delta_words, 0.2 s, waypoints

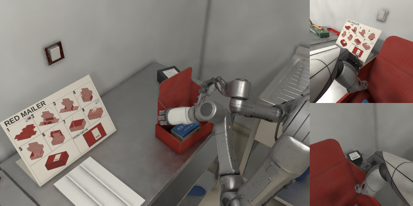R 215 819 1053, -70 70 16, 22 0 98, 32, tips 15 27 134, 24 78 135, 7 74 135, -12 79 131. L 70 819 906, -16 69 70, 97 -1 23, 32, tips 15 -28 135, 25 -78 135, 7 -74 136, -12 -74 132. Base. Camera 1001, 0 64 77, 100 -1 0

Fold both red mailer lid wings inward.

R left 1 near 5 tipaway 0 open 1t500498500i501497500m500502500r500499500 L right 3 up 1 away 2 tipaway 0 open 2t500501500i500503500m499498499r500498500 B500500500
